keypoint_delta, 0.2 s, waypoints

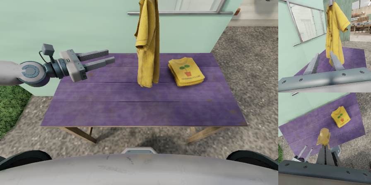R 35 131 422, 0 100 1, 86 0 -51, 2. L -128 344 395, 80 20 57, 58 0 -81, 45. Base. Head 0 58. Camera 652, 0 85 53, 100 0 0

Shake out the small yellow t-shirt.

R499500505506500497496500498 L505502496498499509494498506 B500499500 E502499
